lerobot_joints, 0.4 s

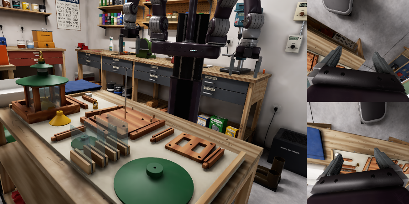R joints 19 7 19 130 0 24 -19, 309 -274 1096, 0 0 -100, 0 100 0, 94. L joints 26 21 27 103 0 28 -26, 383 345 1047, 0 0 -100, 0 100 0, 94. Torso joints 843. Base. Camera 1370 263 1175, -90 -31 -31, -35 94 7
{"right_j1.pos": 19.1, "right_j2.pos": 7.0, "right_j3.pos": 18.6, "right_j4.pos": 130.0, "right_j5.pos": 0.0, "right_j6.pos": 24.4, "right_j7.pos": -19.1, "right_grip.pos": 100, "left_j1.pos": 25.9, "left_j2.pos": 21.1, "left_j3.pos": 27.5, "left_j4.pos": 103.3, "left_j5.pos": 0.0, "left_j6.pos": 28.1, "left_j7.pos": -26.0, "left_grip.pos": 100, "t1.pos": 843.1, "forward.pos": 0.0, "left.pos": 0.0, "turn_left.pos": 0.0}

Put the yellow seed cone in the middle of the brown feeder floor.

{"right_j1.pos": 18.6, "right_j2.pos": 7.3, "right_j3.pos": 18.5, "right_j4.pos": 129.7, "right_j5.pos": -0.3, "right_j6.pos": 24.7, "right_j7.pos": -18.3, "right_grip.pos": 100, "left_j1.pos": 26.0, "left_j2.pos": 21.7, "left_j3.pos": 27.3, "left_j4.pos": 102.7, "left_j5.pos": 0.0, "left_j6.pos": 28.5, "left_j7.pos": -26.0, "left_grip.pos": 100, "t1.pos": 843.2, "forward.pos": 7.9, "left.pos": 6.2, "turn_left.pos": -1.0}
